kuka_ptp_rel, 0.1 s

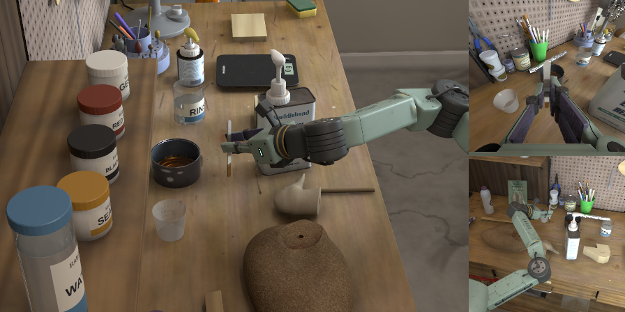R joints 60 102 -77 98 -138 91 78, 874 -236 1077, 63 -62 -46, -70 -71 0, 8. Torso joints 610. Base. Camera 952 1031 1980, -5 -80 -59, -100 7 0

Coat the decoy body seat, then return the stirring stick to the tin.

PTP_REL {A1 0.47, A2 0.22, A3 1.35, A4 4.52, A5 1.29, A6 2.75, A7 1.81}
GRIP(0.0)
